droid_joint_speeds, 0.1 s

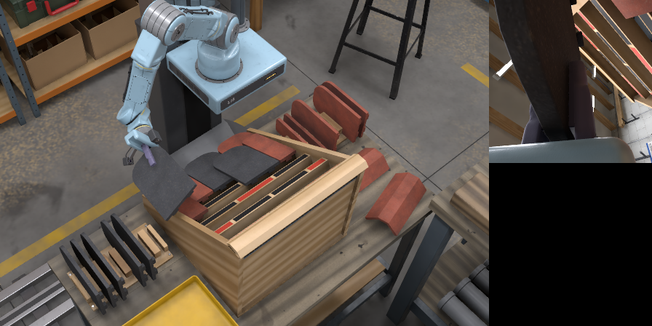R joints 64 44 -14 122 -24 -108 -3, 352 -464 244, 96 -27 -3, 13 55 -82, 11. Torso joints 503. Base. Camera 1322 -985 1723, -44 39 -81, 64 76 2

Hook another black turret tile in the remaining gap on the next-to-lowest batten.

[-0.14, -0.02, 0.25, 0.50, 0.63, -0.48, -0.90, 1.00, -0.001, 0.000, 0.000, 0.00]
